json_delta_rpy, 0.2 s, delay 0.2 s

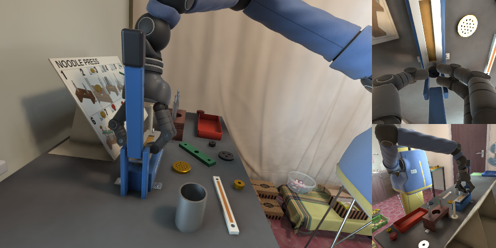R 705 112 91, -5 23 -97, -100 -7 4, 15, tips 0 -22 158, 15 15 160, -15 16 160. Base. Camera 525 463 316, 21 -91 -36, -96 -27 12

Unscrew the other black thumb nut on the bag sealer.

{"arm": {"position": {"x": 0.3, "y": 0.2, "z": 1.7}, "rotation": {"roll": 0.1, "pitch": 0.0, "yaw": 7.8}, "grip": 0.00}}
